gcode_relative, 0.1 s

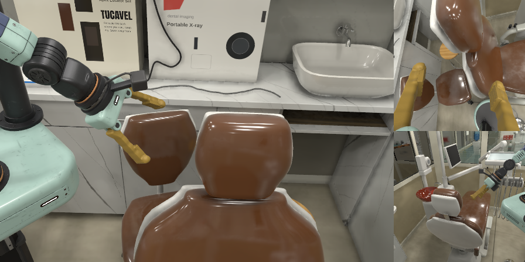R 192 280 1248, 26 61 -74, 49 -75 -45, 100. Camera 618 -46 1678, -53 57 -63, 71 71 5

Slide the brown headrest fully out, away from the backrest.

G91 G1 X2.6 Y5.3 Z-9.1 A-1.0 B-3.7 C1.0 S100.0
